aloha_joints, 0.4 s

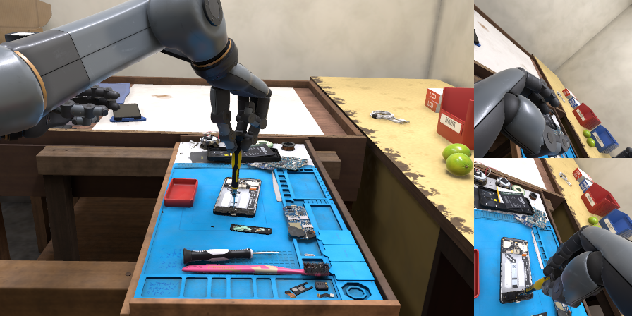R joints 60 46 -48 85 58 -65 22, 722 -148 129, 2 -3 -100, 92 40 1, 3, tips 17 35 123, 24 57 124, 6 54 124, -14 43 56. L joints 121 14 -127 114 -145 100 60, 549 22 160, 89 -45 -2, -45 -89 -5, 43, tips 17 -17 124, 26 -76 125, 6 -76 125, -13 -40 67. Torso joints 496. Camera 451 -746 353, 39 85 -36, 91 -40 3
[2.116, 0.253, -2.214, 1.988, -2.535, 1.751, 1.044, 0.45, 0.017, -0.017, 0.124, 0.026, -0.076, 0.125, 0.006, -0.076, 0.125, -0.013, -0.040, 0.067, 1.053, 0.802, -0.833, 1.480, 1.006, -1.142, 0.382, 0.04, 0.017, 0.035, 0.123, 0.024, 0.057, 0.124, 0.006, 0.054, 0.124, -0.014, 0.043, 0.056, 0.496]

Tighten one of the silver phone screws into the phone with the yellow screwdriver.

[2.116, 0.253, -2.214, 1.988, -2.534, 1.752, 1.044, 0.45, 0.017, -0.017, 0.124, 0.026, -0.076, 0.125, 0.006, -0.076, 0.125, -0.013, -0.040, 0.066, 1.184, 0.693, -0.734, 1.077, 1.564, -1.273, -0.691, 0.00, 0.018, 0.047, 0.119, 0.024, 0.050, 0.122, 0.006, 0.049, 0.122, -0.014, 0.043, 0.056, 0.496]
